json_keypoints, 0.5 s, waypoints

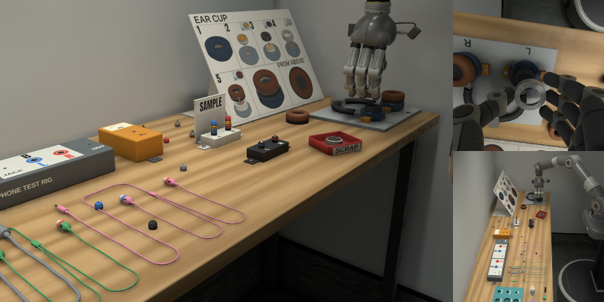R 471 -570 92, 0 0 -100, 1 100 0, 46, tips 0 -33 176, 30 31 178, 0 36 179, -30 30 177. Camera 108 540 326, 55 -76 -34, -81 -59 0
{"arm": {"points": [470.5, -570.6, 212.2, 470.5, -603.6, 92.1, 471.1, -537.1, 92.2], "thumb": [0.0, -33.4, 176.1], "index": [30.3, 30.8, 177.8], "middle": [0.0, 36.4, 178.7], "ring": [-30.3, 30.1, 177.3]}}

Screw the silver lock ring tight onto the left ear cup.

{"arm": {"points": [456.6, -579.7, 212.3, 458.1, -605.5, 92.3, 454.1, -553.8, 92.4], "thumb": [0.0, -31.6, 175.2], "index": [30.3, 31.8, 177.8], "middle": [0.0, 30.8, 177.7], "ring": [-30.3, 32.4, 177.3]}}
